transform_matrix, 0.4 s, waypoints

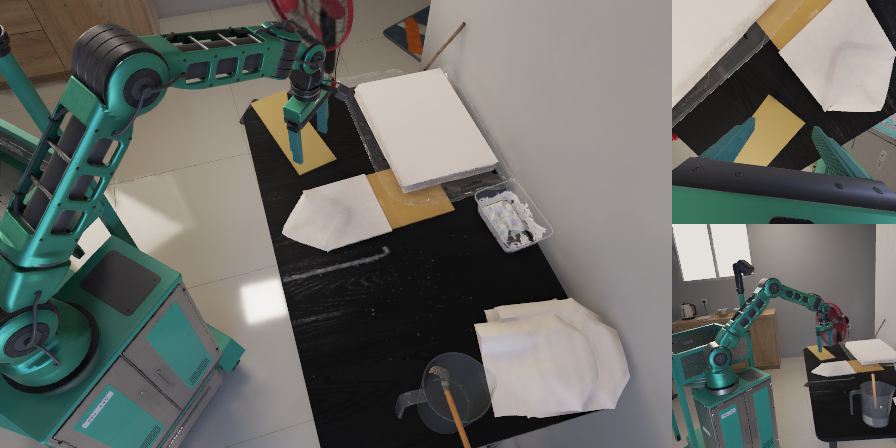R 419 635 77, 0 1 -100, 0 -100 -1, 105. Camera 903 -78 1027, -27 47 -84, 87 50 0
matrix: 1.000 0.001 -0.001 0.419 0.001 -1.000 0.008 0.635 -0.001 -0.008 -1.000 0.077; gripper: 0.105

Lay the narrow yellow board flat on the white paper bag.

matrix: 0.898 -0.440 -0.001 0.325 -0.440 -0.898 -0.001 0.697 0.000 0.001 -1.000 0.078; gripper: 0.128
